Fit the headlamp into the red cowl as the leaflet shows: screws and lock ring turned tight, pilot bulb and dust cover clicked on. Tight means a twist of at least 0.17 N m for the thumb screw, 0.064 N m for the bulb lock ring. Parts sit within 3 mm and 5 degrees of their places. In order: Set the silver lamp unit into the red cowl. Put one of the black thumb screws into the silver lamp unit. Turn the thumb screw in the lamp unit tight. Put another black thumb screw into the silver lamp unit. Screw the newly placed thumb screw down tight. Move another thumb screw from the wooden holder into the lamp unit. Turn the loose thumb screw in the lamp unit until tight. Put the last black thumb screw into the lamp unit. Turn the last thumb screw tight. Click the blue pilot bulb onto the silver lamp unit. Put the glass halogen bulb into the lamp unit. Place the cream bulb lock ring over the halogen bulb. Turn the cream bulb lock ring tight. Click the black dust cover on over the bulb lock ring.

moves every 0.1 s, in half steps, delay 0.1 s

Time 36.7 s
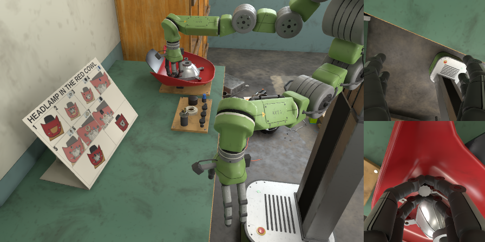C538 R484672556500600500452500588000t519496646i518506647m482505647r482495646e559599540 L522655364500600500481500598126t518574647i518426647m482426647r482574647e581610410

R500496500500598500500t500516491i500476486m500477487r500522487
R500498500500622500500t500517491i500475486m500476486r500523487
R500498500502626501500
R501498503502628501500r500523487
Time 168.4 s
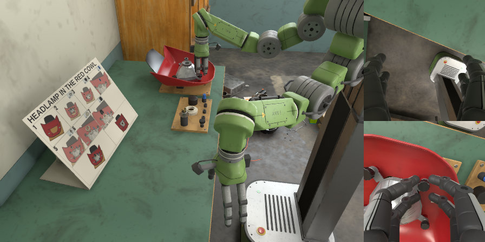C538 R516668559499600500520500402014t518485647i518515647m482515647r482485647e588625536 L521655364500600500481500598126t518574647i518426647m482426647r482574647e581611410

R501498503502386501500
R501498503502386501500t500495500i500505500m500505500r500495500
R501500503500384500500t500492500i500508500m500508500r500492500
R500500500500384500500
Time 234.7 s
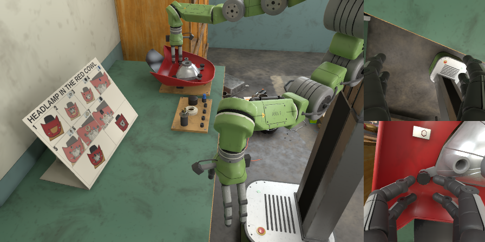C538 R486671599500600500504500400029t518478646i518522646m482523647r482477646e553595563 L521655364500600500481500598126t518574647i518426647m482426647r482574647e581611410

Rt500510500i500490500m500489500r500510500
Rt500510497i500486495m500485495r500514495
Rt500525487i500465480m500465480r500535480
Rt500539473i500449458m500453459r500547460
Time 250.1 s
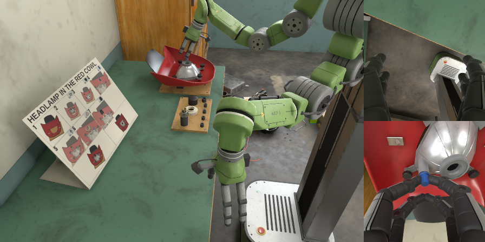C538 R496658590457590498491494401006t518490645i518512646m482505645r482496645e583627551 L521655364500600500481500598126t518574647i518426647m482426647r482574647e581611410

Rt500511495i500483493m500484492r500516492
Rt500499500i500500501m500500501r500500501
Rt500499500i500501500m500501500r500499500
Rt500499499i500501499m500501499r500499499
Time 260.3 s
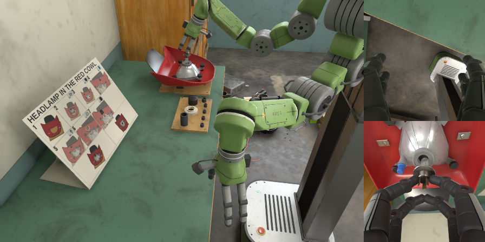C538 R496648576460591509478500402015t518484646i518515646m482505642r482495642e583627543 L521655364500600500481500598126t518574647i518426647m482426647r482574647e581611410

R502540501499500494500
R503534502
R502524501501500498500
R503512499
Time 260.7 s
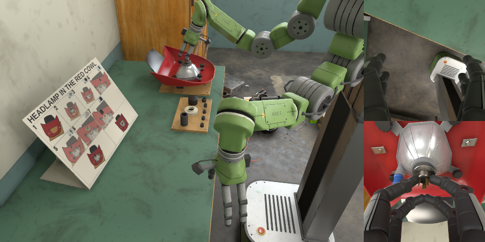C538 R496656577464593509478501402015t518484646i518515646m482505642r482495642e584628542 L521655364500600500481500598126t518574647i518426647m482426647r482574647e581611410

R503502499
hold
hold
Rt500517493i500477490m500486493r500514493
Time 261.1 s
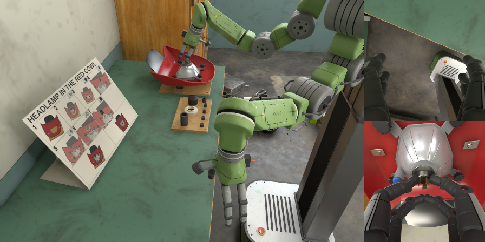C538 R496658576464593509478501402015t518484646i518515646m482505642r482495642e584629542 L522655364500600500481500598126t518574647i518426647m482426647r482574647e581611410

Rt500506498i500492497m500495498r500505498
Rt500499500i500501500m500501500r500499500
Rt500499500i500501500m500501500r500499500
Rt500498500i500501500m500501500r500499500
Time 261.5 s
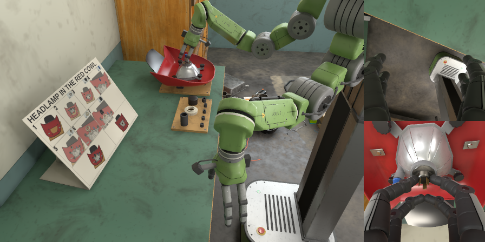C538 R496658576464593509478501402019t518483646i518517647m482507643r482493643e584629542 L521655364500600500481500598126t518574647i518426647m482426647r482574647e581611410

Rt500498500i500501500m500502500r500498500
Rt500494500i500506500m500508501r500492501
Rt500494500i500506500m500512502r500488502
Rt500496500m500513503r500488503
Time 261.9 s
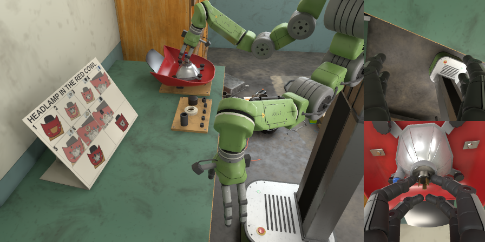C538 R496658576464593509478501402026t518478646i518520647m482511643r482489643e584629542 L521655364500600500481500598126t518574647i518426647m482426647r482574647e581611410

Rm500510503r500491503
R501494498t500498500i500503500m500508502r500492502
R503476488500498500500t500493500i500508500m500511501r500489501
R504460467502492497500t500488500i500513500m500514500r500485500
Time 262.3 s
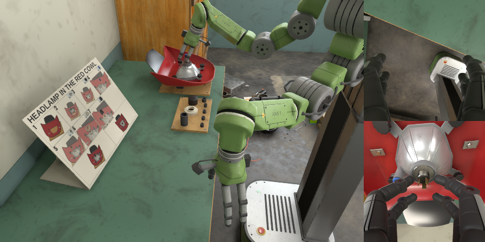C538 R496658576464593509478501402034t518475646i518525647m482523646r482477646e584629542 L521655364500600500481500598126t518574647i518426647m482426647r482574647e581611410

R509464433508474491500m500512500
R511478399514456485500r500492500
R512490378514444481500
R513496374514440481500
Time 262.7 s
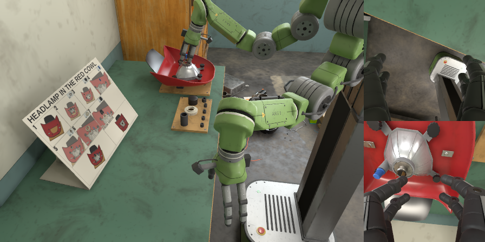C538 R497651560469595508500509400056t518464646i518536647m482536646r482464646e583627538 L522655364500600500481500598126t518574647i518426647m482426647r482574647e581611410

R513500374512438481500
R513500376512438481500
R513500376509438482500
R513500376506438483500
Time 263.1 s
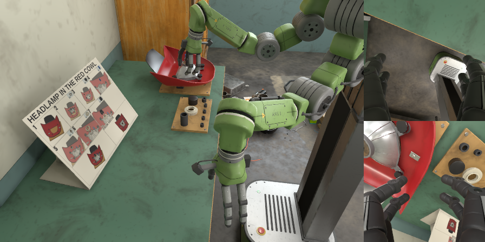C538 R500651534479598506544515412057t518464646i518537647m482536646r482463646e582624528 L521656364500600500481500598126t518574647i518426647m482426647r482574647e581611410

R512506378506438483500
R512516383505436484500
R510544400502436485500
R509570425500440486500
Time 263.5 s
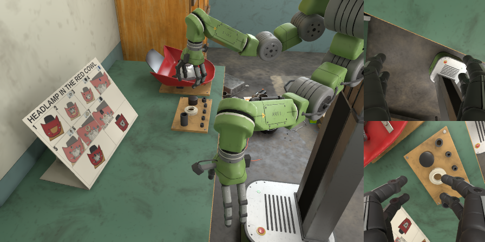C538 R502654509489599504580511441057t518464646i518537647m482536646r482463646e580620520 L521656364500600500481500598126t518574647i518426647m482426647r482574647e581611410

R505588461500446486500
R502588489497452489500
R502574504497462493500
R501554506498474496500
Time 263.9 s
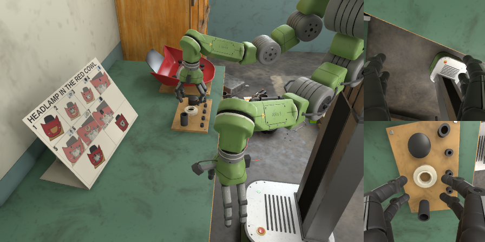C538 R503671501499600501597502475057t518464646i518537647m482536646r482463646e578622516 L521656364500600500481500598126t518574647i518426647m482426647r482574647e581611410

R501528506498486499500
R502508504
hold
hold
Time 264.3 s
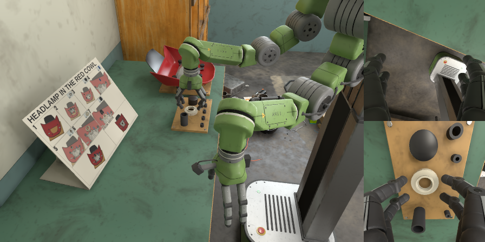C538 R503677501500600500599500484057t518464646i518537647m482536646r482463646e578624517 L521656364500600500481500598126t518574647i518426647m482426647r482574647e581611410

hold
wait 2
R501498503
hold
R502498504
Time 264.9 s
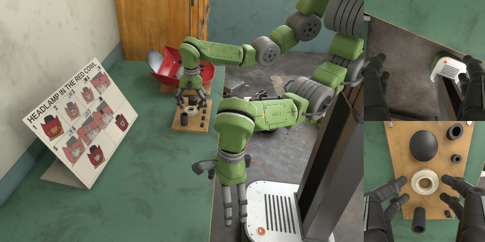C538 R502677501500600500599500484057t518464646i518537647m482536646r482463646e578624517 L521656364500600500481500598126t518574647i518426647m482426647r482574647e581611410

hold
hold
R503512499
R504526498
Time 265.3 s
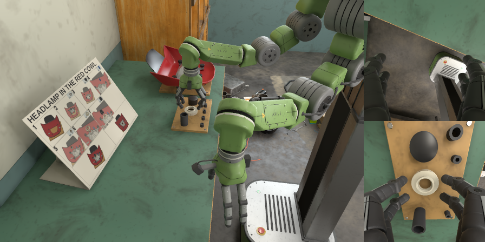C538 R503677501500600500599501484057t518464646i518537647m482536646r482463646e578624517 L521656364500600500481500598126t518574647i518426647m482426647r482574647e581611410

R506530499
R504524500
R503512502
hold
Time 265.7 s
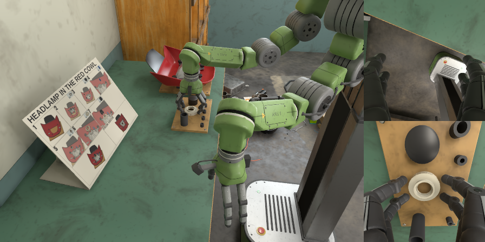C538 R503683501500600500599500484057t518464646i518537647m482536646r482463646e579626517 L521656364500600500481500598126t518574647i518426647m482426647r482574647e581611410

hold
Rt500502500i500497500m500497500r500503500
R502498501498500499500t500508500i500492500m500492500r500508500
Rt500512500i500488500m500488500r500512500
Rt500501500i500497500m500498500r500503500
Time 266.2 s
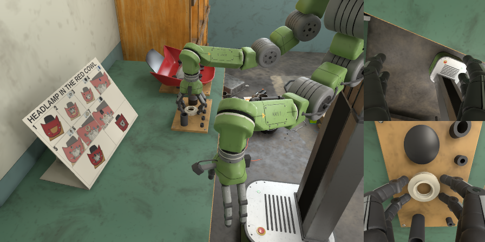C538 R503683501500600500599500484049t518468646i518533647m482532646r482467647e579626517 L521656364500600500481500598126t518574647i518426647m482426647r482574647e581611410

Rt500504499i500492498m500492498r500508498
Rt500508497i500486496m500486496r500513496
Rt500511497i500483495m500483495r500517495
Ri500486496m500485496r500515496
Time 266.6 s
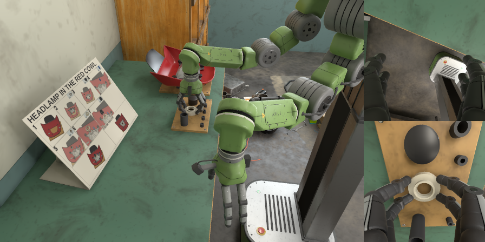C538 R503683501500600500599500484040t518471646i518527646m482528646r482472646e578626517 L521656364500600500481500598126t518574647i518426647m482426647r482574647e581611410

Ri500487497
Rm500487497
hold
R502496501
R502476501
R502446501500496500500
R503410502500486500500
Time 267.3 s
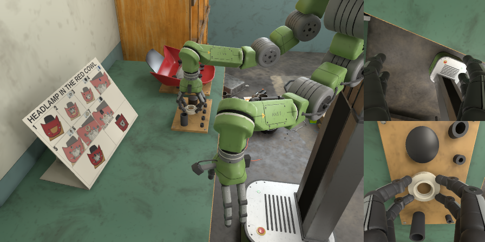C538 R503679501500600500599500484039t518472646i518526646m482527646r482472646e578625517 L521656364500600500481500598126t518574647i518426647m482426647r482574647e581611410

R504386505500476500500
R502378520500472500500
R500386542500470500500
R497418581501468498500
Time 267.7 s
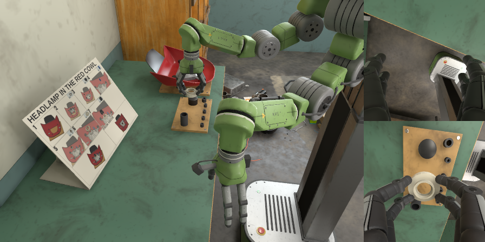C538 R503657503499600500600501500039t518472646i518526646m482527646r482472646e577618517 L522656364500600500481500598126t518574647i518426647m482426647r482574647e581611410

R496452616501468498500
R495482636501468498500
R494492638500470500500
R495498636500470500500
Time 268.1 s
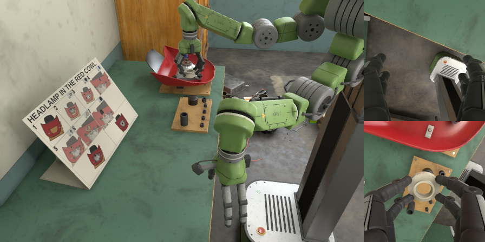C538 R502648527500600500597500523039t518472646i518526646m482527646r482472646e576609525 L521656364500600500481500598126t518574647i518426647m482426647r482574647e581611410

R495498636502468501500
R496498634502468501500
R496498632502470501500
R495500622502474501500
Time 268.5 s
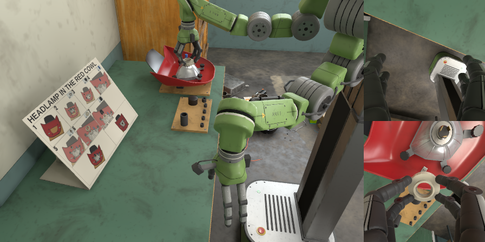C538 R501648554500600499590500544039t518472646i518526646m482527646r482472646e574606536 L521656364500600500481500598126t518574647i518426647m482426647r482574647e581611410

R498502605502476501500
R499510577502482501500
R500518549502490501500
R502514523
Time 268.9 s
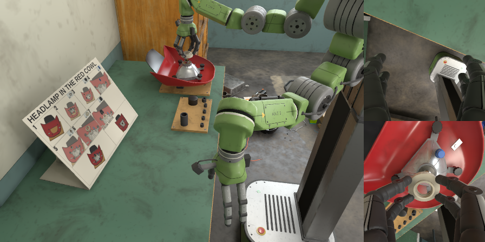C538 R500650574500600499582500557039t518472646i518526646m482527646r482472646e570602546 L521655364500600500481500598126t518574647i518426647m482426647r482574647e581611410

R503504507
hold
hold
hold
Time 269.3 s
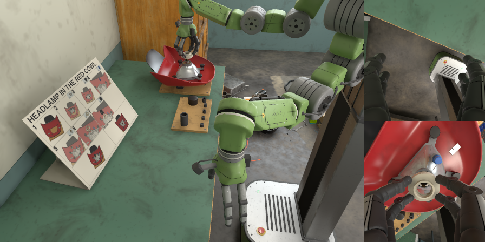C538 R500651576500600500582500558039t518472646i518526646m482527646r482472646e570603547 L522655364500600500481500598126t518574647i518426647m482426647r482574647e581611410

hold
hold
R501500498
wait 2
R503498499
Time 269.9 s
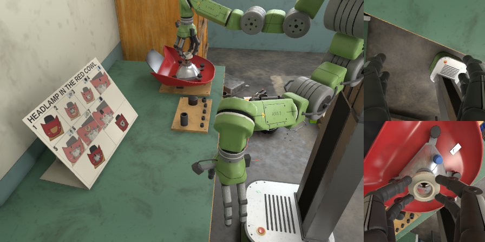C538 R500652576500600500582500557039t518472646i518526646m482527646r482472646e570603547 L521655364500600500481500598126t518574647i518426647m482426647r482574647e581611410

hold
R504506500
R504518500e499504502
R504530500e501508498
R502536501
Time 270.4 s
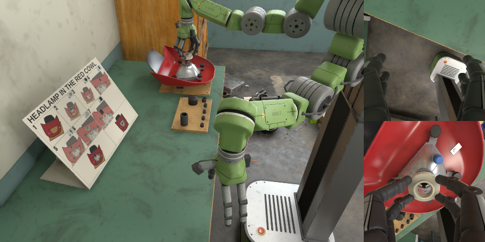C538 R500653576500600500582500558039t518472646i518526646m482527646r482472646e570604547 L521655364500600500481500598126t518574647i518426647m482426647r482574647e581611410

R502536501
R502528501
R504518500
R503508499
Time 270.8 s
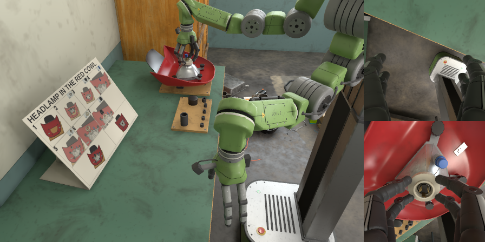C538 R500660576500600500582500558039t518472646i518526646m482527646r482472646e571606546 L521655364500600500481500598126t518574647i518426647m482426647r482574647e581611410

hold
hold
Rt500509498i501488497m501488497r501512498
R503504499500522500500
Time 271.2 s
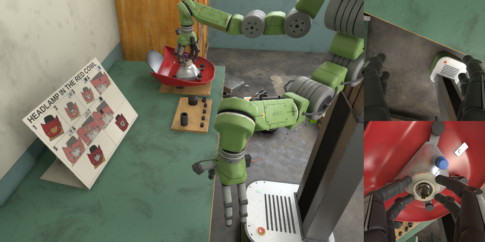C538 R500661576500600500582500557038t519472645i518526646m482526646r482473645e571607546 L522655364500600500481500598126t518574647i518426647m482426647r482574647e581611410

R503504499500562500500
R503504499498594499500
R503504499498606499500
R503504499500610500500t499504499i501493498m501493498r501507498
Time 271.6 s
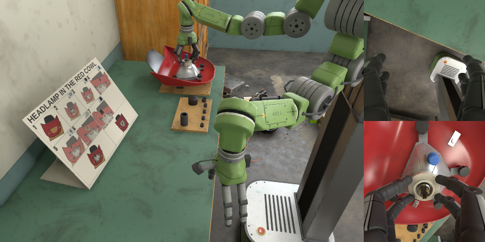C538 R500661576500600500597500524038t519473646i518526646m482526646r482473646e571608546 L522655364500600500481500598126t518574647i518426647m482426647r482574647e581611410

R503504499500610500500t499502499i501497499m501497499r501503499
R503504499500586500500t500501500i501498500m501498500r501502500
R504504500500546500500t500501500i500499500m500499500r500501500
Rt501500500i500500501m500500501r500499500
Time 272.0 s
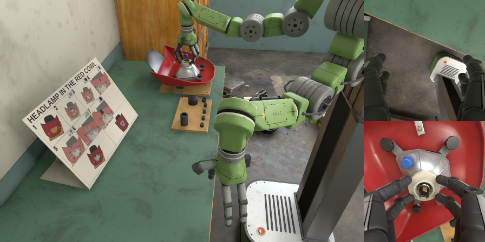C538 R500661576500600500589500454040t519472646i518527646m482527646r482473646e570611547 L522655364500600500481500598126t518574647i518426647m482426647r482574647e581611410

Rt500499500i500501500m500501500
Rt500499500i500502500m500502500r500498500
Rt500498500i500503500m500503500r500498500
R503502499t499494500i500508500m500508500r500493500
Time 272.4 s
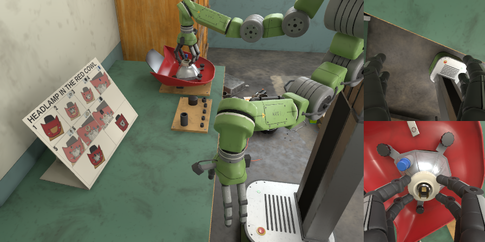C538 R500661576500600500586500449042t519470646i518529646m482528646r482471646e570611546 L522656364500600500481500598126t518574647i518426647m482426647r482574647e581611410

Rt499492500m500508500r500492500
Rt499494501m500505501r500492501
Rt500499501i500502501r500497501
R503498499500476500500r500500501
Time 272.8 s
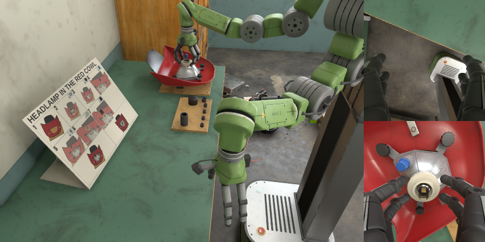C538 R500662575500600500586500449056t518463646i518535646m482536646r482464646e571612546 L521655364500600500481500598126t518574647i518426647m482426647r482574647e581611410

R503502502500436500500r500502500
R502504501500406500500
R502502501500394500500
R502498501500392500500
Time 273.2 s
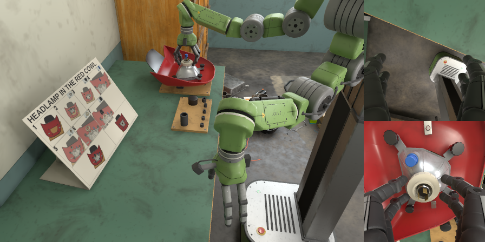C538 R500662576500600500599500485056t519464647i518536647m482536647r482464647e571610546 L521655364500600500481500598126t518574647i518426647m482426647r482574647e581611410

R503498502500392500500
R504498500500416500500t500506500i500494500m500494500r500506500
R503498499500458500500t500512500i500489500m500488500r500511500
Rt500503499i500496499m500496499r500504499
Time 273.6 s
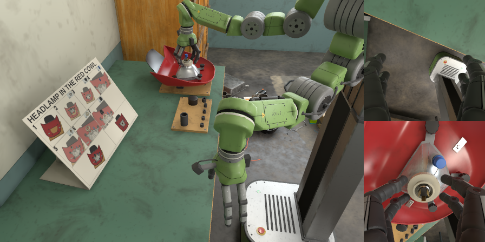C538 R500662576500600500585500553054t519465647i518535647m482535647r482465647e571608546 L521655364500600500481500598126t518574647i518426647m482426647r482574647e581611410

Rt500505498i500492498m500492498r500508498
R504500500499500502500t500509497i500486496m500487496r500512497
Rt500511497i500484496m500485496r500515496
R502498501500522500500
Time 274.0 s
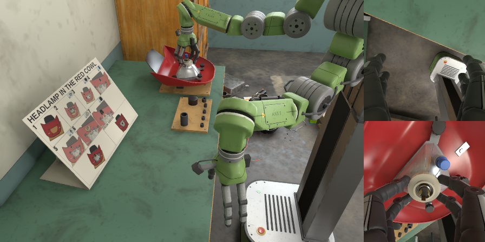C538 R500662576500600500582500558044t519470646i518530646m482529646r482471646e571608546 L521655364500600500481500598126t518574647i518426647m482426647r482574647e581611410

R502498501500564500500m500488497
R502498501500596500500r500513497
R502498501500606500500
R502498501500608500500
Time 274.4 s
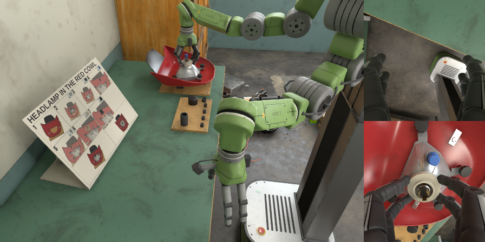C538 R500662575500600500597500523043t519470646i518529646m482528646r482471646e571609546 L521655364500600500481500598126t518574647i518426647m482426647r482574647e581611410

R503498499500608500500
R504498500500584500500t500505499i500493499m500494499r500507499
R504498500500544500500t500501500i500500501m500500501r500501500
Rt500499500i500501500m500501500r500499500
